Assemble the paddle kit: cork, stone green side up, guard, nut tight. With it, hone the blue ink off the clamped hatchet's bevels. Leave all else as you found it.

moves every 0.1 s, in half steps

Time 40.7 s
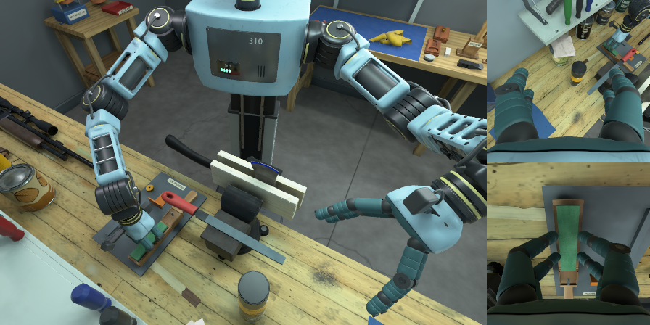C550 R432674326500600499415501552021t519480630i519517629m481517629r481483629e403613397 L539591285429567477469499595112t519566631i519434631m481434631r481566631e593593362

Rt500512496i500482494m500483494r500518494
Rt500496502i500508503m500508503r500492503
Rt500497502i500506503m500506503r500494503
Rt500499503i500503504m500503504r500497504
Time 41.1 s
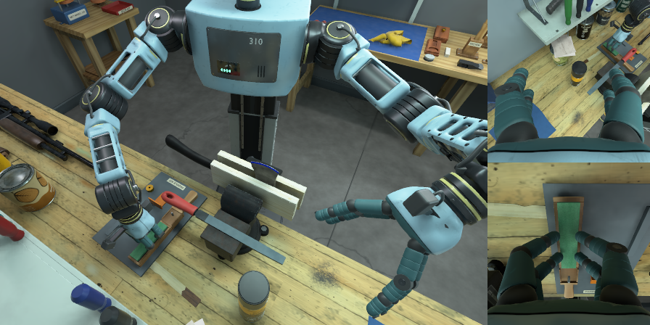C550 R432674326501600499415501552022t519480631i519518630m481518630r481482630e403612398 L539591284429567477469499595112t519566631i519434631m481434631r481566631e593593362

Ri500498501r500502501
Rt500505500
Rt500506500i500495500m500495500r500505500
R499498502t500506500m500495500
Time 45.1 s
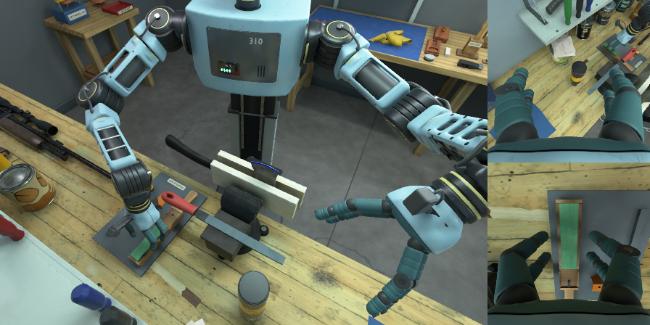C550 R433672327492598484415502552057t518463631i519537631m481537631r481463631e398613402 L539591284429567477469499595112t519566631i519434631m481434631r481566631e593593362

R499498502
hold
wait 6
R499514502
R499526502
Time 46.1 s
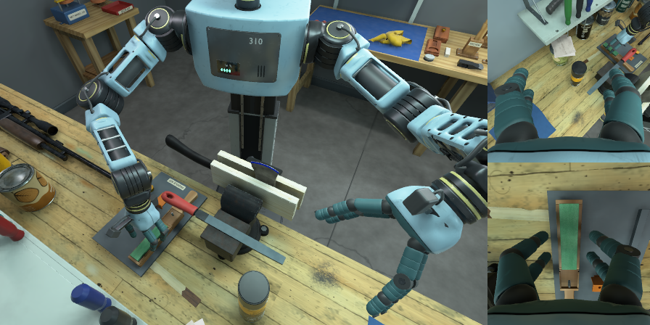C550 R433673327492598484415502552057t518463631i519537631m481537631r481463631e398613402 L539591284429567477469499595112t519566631i519434631m481434631r481566631e593593362

R499536502
R499536502
R499534502
R499530502
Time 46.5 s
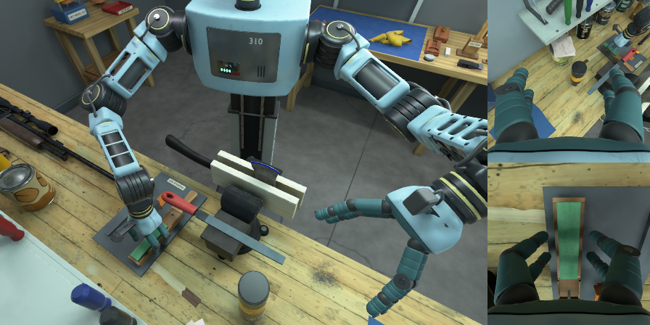C550 R432679326492598484415501552057t518463631i519537631m481537631r481463631e400615402 L539591284429567477469499595112t519566631i519434631m481434631r481566631e593593362

R499520504
hold
hold
Rt500505500i500495500m500495500r500505500
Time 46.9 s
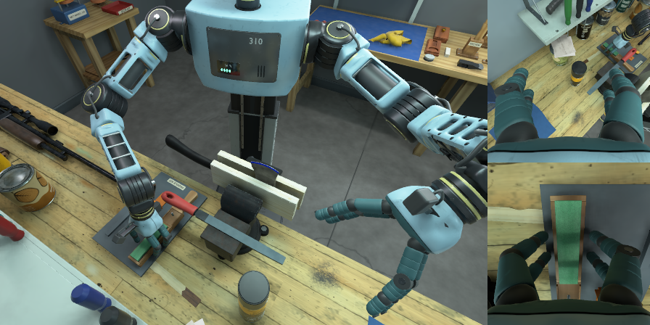C550 R432681327492598484415502552057t518463631i519537631m481537631r481463631e400616402 L539591284429567477469499595112t519566631i519434631m481434631r481566631e593593362

hold
Rt500505500i500495500m500495500r500505500
Rt500505500i500495500m500495500r500505500
Rt500505500i500495500m500495500r500505500
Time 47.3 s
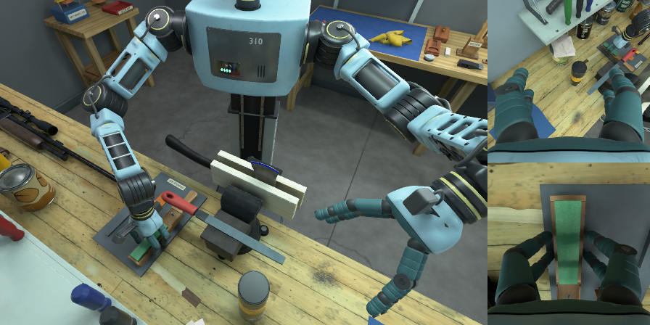C550 R432681327492598484415502552045t518470631i519531631m481531631r481469631e400616402 L539591284429567477469499595112t519566631i519434631m481434631r481566631e593593362

Rt500505500i500495500m500495500r500505500
Rt500505500i500495500m500494500r500505500
Rt500500499i500499500m500494500r500505500
Rt500505499i500493499m500493499r500506499
Rt500513496i500480494m500481494r500519494
Rt500521493i500469488m500470488r500530488
Rt500522492i500467486m500467486r500533486
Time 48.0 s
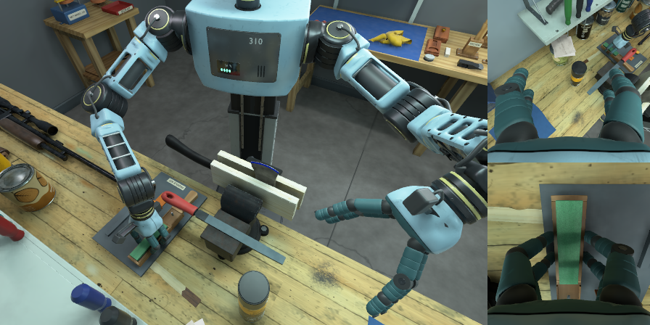C550 R432681327492598484415501552037t518474630i519527631m481527631r481474631e400616402 L539591284429567477469499595112t519566631i519434631m481434631r481566631e593593362

hold
Rr500531487
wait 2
R495490491
R489482480
R477482461
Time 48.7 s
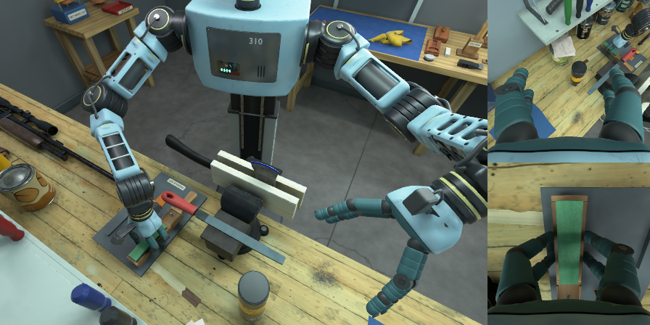C550 R432680325492598484415501552036t518475630i519527631m481527631r481474631e401615402 L539591284429567477469499595112t519566631i519434631m481434631r481566631e593593362

R467486444
R460490432
R457492429
R463494438
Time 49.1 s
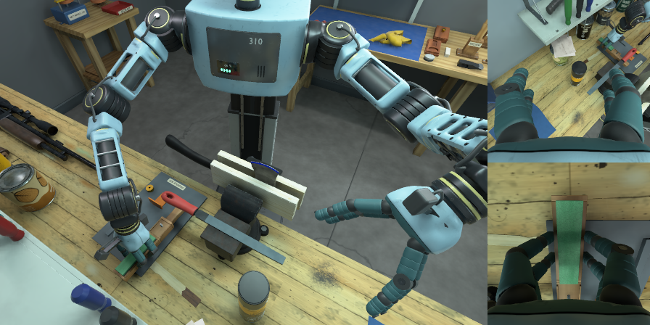C550 R426679315492599485414501552036t518475630i519527631m481527631r481474631e406613396 L539591284429567477469499595112t519566631i519434631m481434631r481566631e593593362

R471496449
R478500468
R488504482
R494508493
